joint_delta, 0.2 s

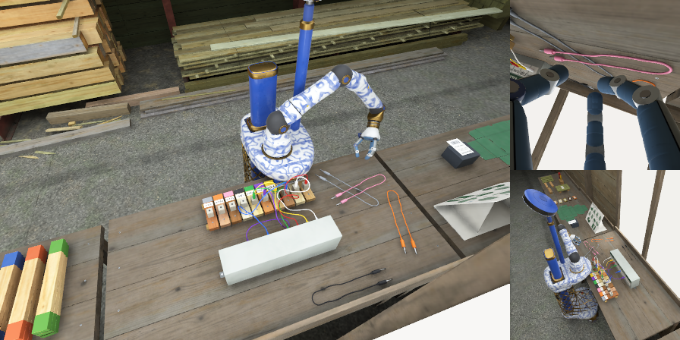R joints -96 55 -11 83 -33 76 53, 227 428 89, 63 -44 -64, 60 80 3, 26, tips 0 -40 147, 10 6 147, -10 6 147. Torso joints 579. Base. Camera 925 -366 1092, -61 17 -77, 30 95 -3

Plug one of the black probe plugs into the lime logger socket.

R542467485562486436491501i500501500m500500499
